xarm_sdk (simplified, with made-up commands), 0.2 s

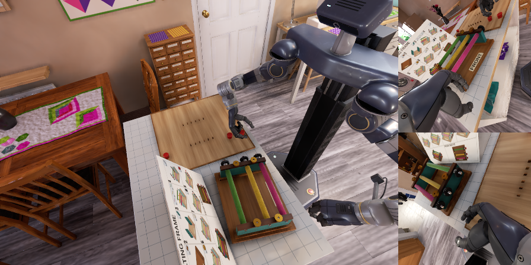R 357 -86 966, -48 77 -43, 79 16 -59, 42, tips 15 18 124, 24 75 125, 6 75 125, -10 40 66, -22 39 60. L 384 362 962, 0 0 -100, -64 77 0, 32, tips 15 -23 124, 24 -70 125, 6 -70 125, -10 -40 66, -21 -39 59. Base. Camera 805 379 1715, -25 -60 -76, -87 49 -10
right.set_servo_cartesian([357.3, -85.6, 966.0, -125.9, -42.8, 58.0])
right.set_gripper_position(370)
right.move_thumb(15.4, 18.3, 124.1)
right.move_index(23.6, 74.8, 125.4)
right.move_middle(5.9, 75.3, 124.9)
right.move_ring(-9.8, 40.0, 65.8)
right.move_little(-21.5, 38.9, 59.8)
left.set_servo_cartesian([384.0, 361.6, 962.1, -179.9, 0.0, -140.0])
left.set_gripper_position(285)
left.move_thumb(15.4, -23.1, 124.2)
left.move_index(24.2, -70.4, 125.1)
left.move_middle(6.5, -70.3, 125.4)
left.move_ring(-9.8, -39.7, 66.4)
left.move_little(-21.2, -38.9, 59.5)
base.move(0.0, 0.0, 0.0)

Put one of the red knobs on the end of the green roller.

right.set_servo_cartesian([355.8, -91.1, 968.3, -134.2, -43.7, 70.2])
right.move_thumb(15.5, 18.5, 124.1)
right.move_index(23.6, 74.6, 125.4)
right.move_middle(5.9, 75.4, 124.9)
right.move_ring(-9.8, 39.9, 65.8)
right.move_little(-21.1, 39.0, 59.3)
left.set_servo_cartesian([384.0, 361.7, 962.3, -179.9, 0.0, -140.0])
left.set_gripper_position(282)
left.move_thumb(15.9, -22.8, 124.2)
left.move_index(24.1, -69.6, 125.8)
left.move_ring(-9.8, -39.8, 66.5)
left.move_little(-20.9, -39.1, 58.6)
base.move(-0.1, -0.1, 0.0)
